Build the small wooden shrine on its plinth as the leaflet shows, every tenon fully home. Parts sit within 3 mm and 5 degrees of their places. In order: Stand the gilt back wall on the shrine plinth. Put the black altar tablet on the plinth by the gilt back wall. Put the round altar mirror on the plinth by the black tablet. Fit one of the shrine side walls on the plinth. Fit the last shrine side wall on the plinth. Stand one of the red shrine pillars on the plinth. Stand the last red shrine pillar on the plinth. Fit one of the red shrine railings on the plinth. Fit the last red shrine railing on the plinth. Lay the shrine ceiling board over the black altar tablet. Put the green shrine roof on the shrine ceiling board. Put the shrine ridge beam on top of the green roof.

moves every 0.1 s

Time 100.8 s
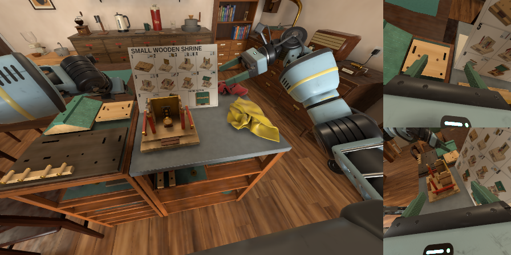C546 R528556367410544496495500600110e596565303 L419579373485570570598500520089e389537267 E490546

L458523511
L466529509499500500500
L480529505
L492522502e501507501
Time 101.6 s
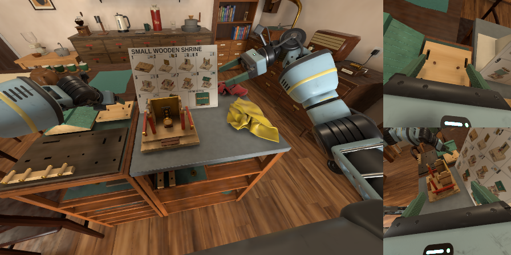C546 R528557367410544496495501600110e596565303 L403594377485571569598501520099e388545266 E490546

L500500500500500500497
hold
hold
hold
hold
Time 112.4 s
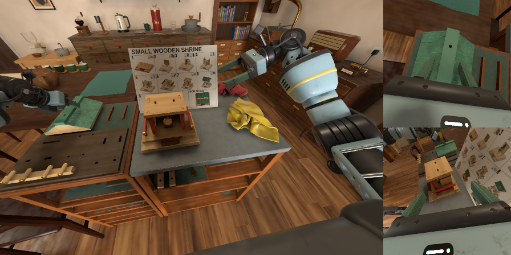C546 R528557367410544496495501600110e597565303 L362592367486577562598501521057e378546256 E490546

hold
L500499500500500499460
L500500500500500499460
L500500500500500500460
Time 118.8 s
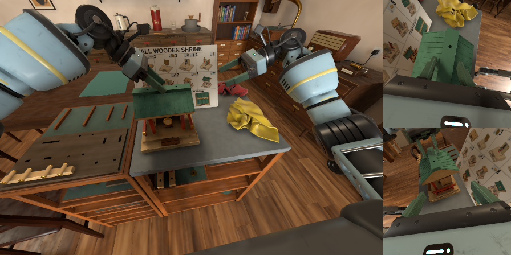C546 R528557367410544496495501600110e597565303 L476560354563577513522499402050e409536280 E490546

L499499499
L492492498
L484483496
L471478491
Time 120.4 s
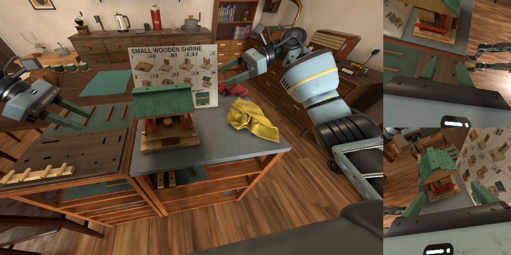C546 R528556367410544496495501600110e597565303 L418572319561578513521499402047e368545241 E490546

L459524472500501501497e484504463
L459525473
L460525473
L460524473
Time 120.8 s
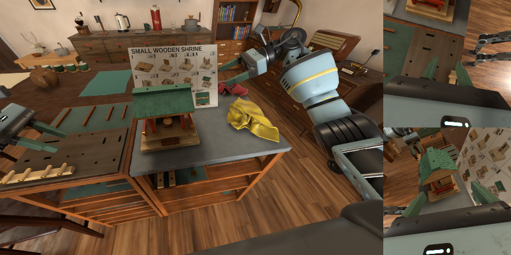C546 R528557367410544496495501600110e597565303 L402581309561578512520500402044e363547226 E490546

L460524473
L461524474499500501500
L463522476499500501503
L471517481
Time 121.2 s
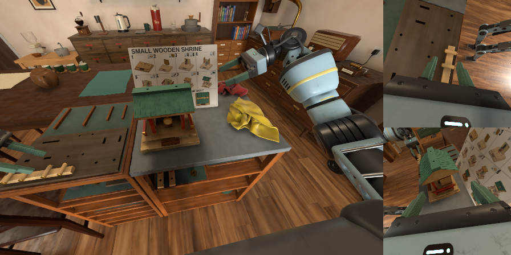C546 R528556367410544496495501600110e597565303 L384592296560579512520499402047e360549214 E490546

L480512486500501500496
L490506493
L497502498
hold
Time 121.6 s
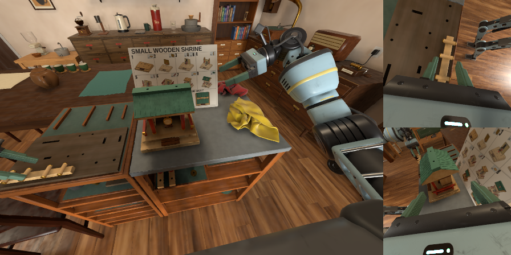C546 R528557367410544496495501600110e597565303 L380594293560579511519499402043e360549211 E490546

hold
hold
hold
L500509501
L499519501499499501500
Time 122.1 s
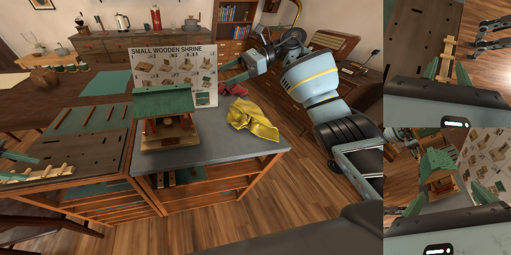C546 R528556367410544496495501600110e596565303 L380597294560579511519499402043e360549211 E490546

L499523501
L499519501500500500500
L500511500
hold
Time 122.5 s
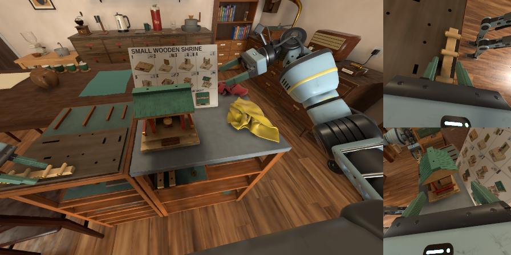C546 R528557367410544496495501600110e597565303 L380603294560579511520499402043e360551212 E490546

hold
L500500500500500500460
L499500500500500500460
L500500500500500500460
L500500500500500500473
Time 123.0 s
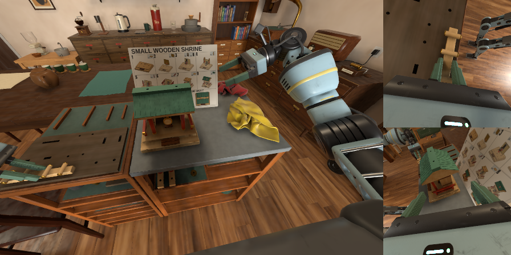C546 R528556367410544496495501600110e597565303 L380603294560579511520499402021e360551212 E490546

hold
hold
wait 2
L500489500
L501477500
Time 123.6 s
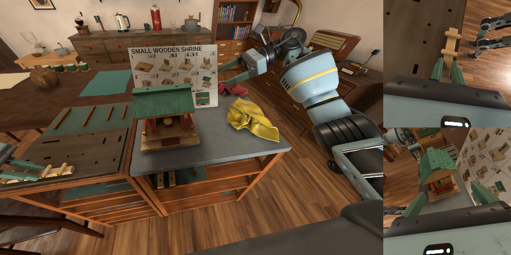C546 R528557367410544496495501600110e597565303 L380602294560579511519499402021e360551212 E490546

L503464502
L508457504e500490502
L516454509e501489508
L524457514500500500500e502492516
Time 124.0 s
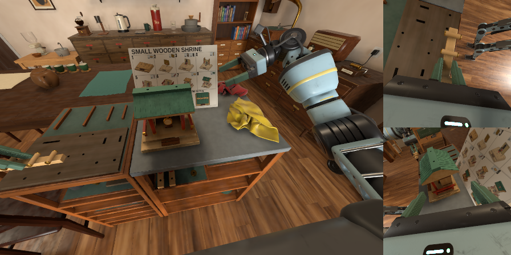C546 R527557367410544496495500600110e597565303 L384585296560579511520499402021e360548214 E490546

L532464520e503493521
L538471523
L542476525
L544480527
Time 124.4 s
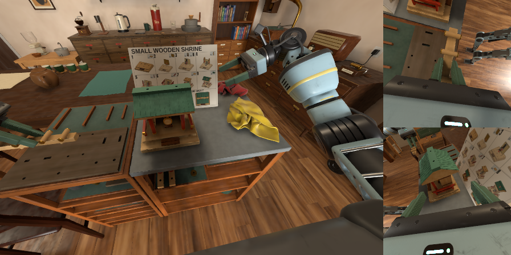C546 R528557367410544496495501600110e597565303 L399571306560579511520499402021e362545224 E490546

L544482527
L543482526500499500500
L543481526
L543482527
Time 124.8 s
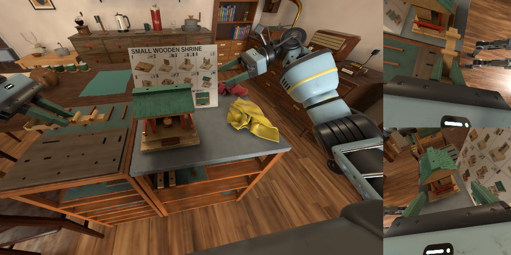C546 R528557367410544496495501600110e597565303 L418564317560580511520498402021e368543240 E490546

L544482527e520488534
L544482526
L543481526501499500500
L543482527
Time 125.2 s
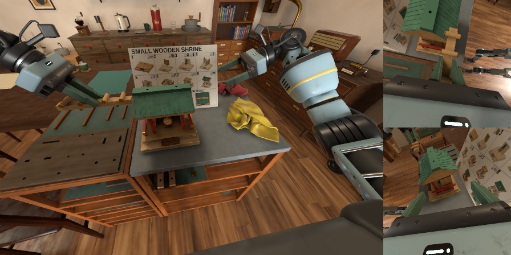C546 R527557367410544496495501600110e597565303 L436556329559580512521499402021e377538255 E490546

L543482527
L544482526
L544482526
L543481527
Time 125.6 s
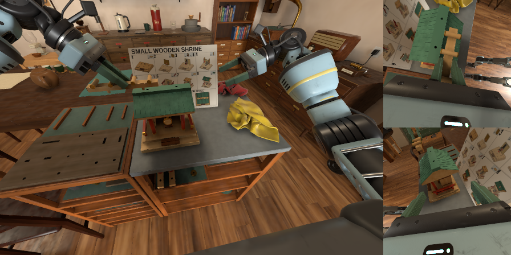C546 R528557367410544496495501600110e597565303 L453549339559580512521499402021e392532269 E490546

L544482527
L543486526
L536501522
L527516517501499500500e523502510
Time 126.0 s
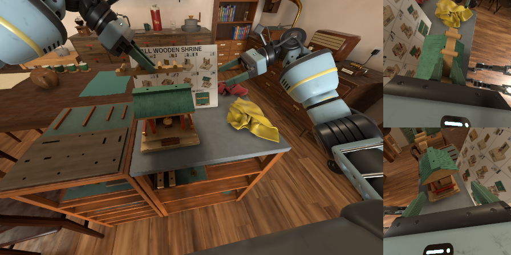C546 R527557367410544496495501600110e596565303 L471543351559580512521499402021e411527279 E490546

L514523510
L504520504
L500512501
L500504500
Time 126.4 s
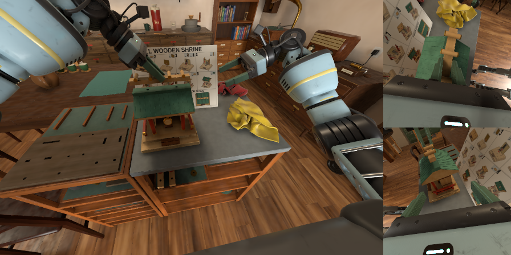C546 R528557367410544496495501600110e597565303 L476552355559580513522499402021e413531280 E490546

hold
hold
hold
L500503499
L500506498
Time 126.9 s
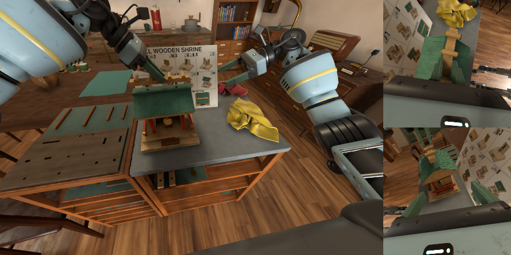C546 R528557367410544496495501600110e597565303 L476553354559580513522500402021e413531280 E490546

L500508499501500500500
L500507500
L500507500500500500500
L500506500
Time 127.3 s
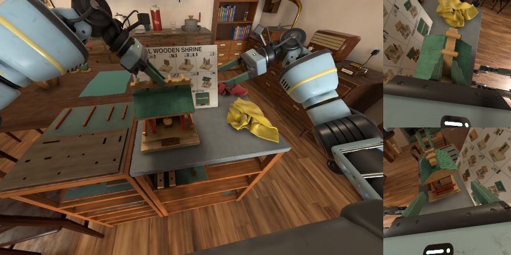C546 R527557367410544496495501600110e597565303 L476555354559579514522501402021e411533280 E490546

L500506499
hold
hold
hold
L500503500
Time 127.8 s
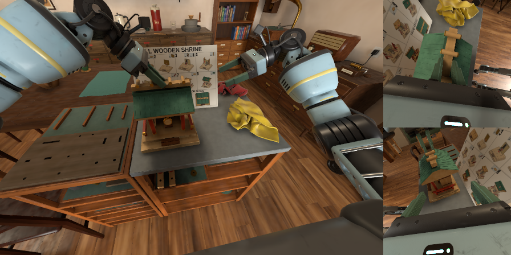C546 R527557367410544496495501600110e597565303 L476557354559580513522500402021e411533280 E490546

L500506500
hold
L500501499500500500515
hold
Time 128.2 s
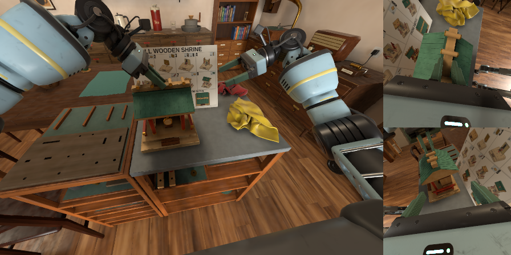C546 R528557367410544496495501600110e597565303 L476558354559579514522501402022e410534280 E490546

hold
hold
L499498500500500500506
L494491499
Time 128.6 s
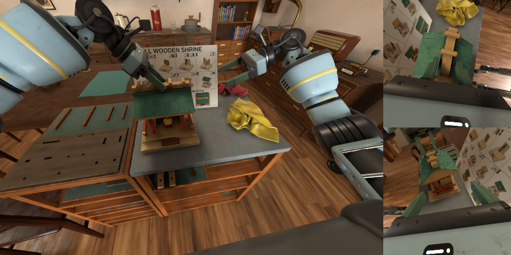C546 R528557367410544496495501600110e597565303 L476558354559579513522500402042e410534280 E490546

L487484497500499500512
L479477492500498499500
L472473488500498498514
L466474483501496497500
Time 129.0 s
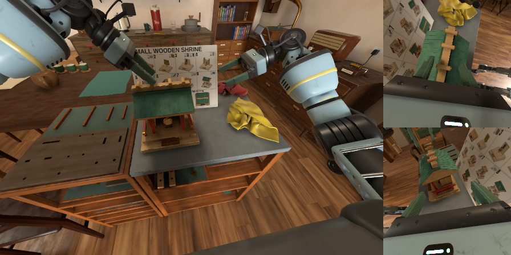C546 R527557367410544496495501600110e596565303 L470550352560579515524500403061e404531276 E490546

L464478478501494496513
L464484474502492494500
L465490472502491494520e455505464
L467496471502490494500
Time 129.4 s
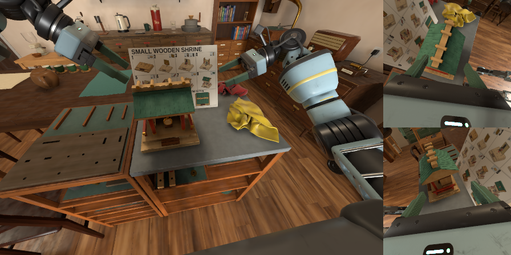C546 R528557367410544496495501600110e597565303 L453542340563573525535501406094e386532264 E490546

L470498472502490494516
L476499478501493494500
L484499486501496496500
L493500494500498498500
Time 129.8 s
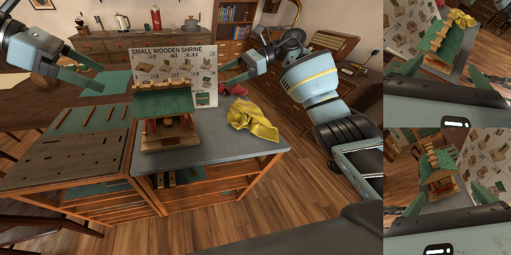C546 R528557367410544496495500600110e597565303 L443541331565568534546501411110e374535250 E490546

hold
L500500500
hold
hold
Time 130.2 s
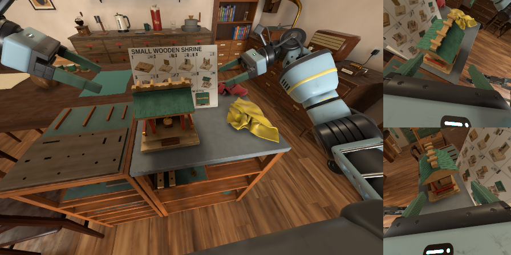C546 R527557367410544496495501600110e597565303 L442541330566567534546500411110e374536249 E490546

hold
hold
L500501501
hold
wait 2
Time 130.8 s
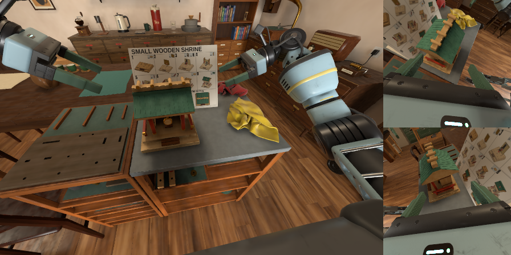C546 R528557367410544496495501600110e597565303 L442541330566567534546500411110e374536249 E490546

hold
hold
hold
hold
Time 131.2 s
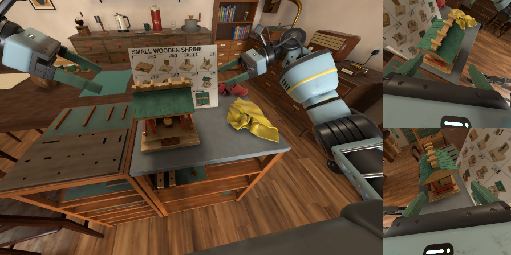C546 R528557367410544496495501600110e597565303 L442541330566567534546500411110e374536249 E490546

hold
hold
hold
hold
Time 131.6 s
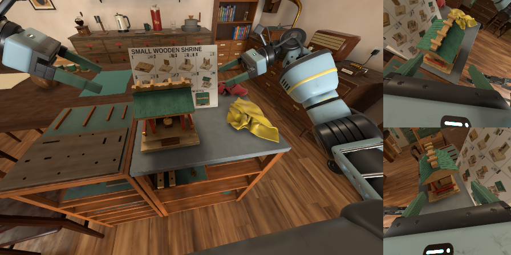C546 R528557367410544496495501600110e597565303 L442541330566567534546500411110e374536249 E490546

done
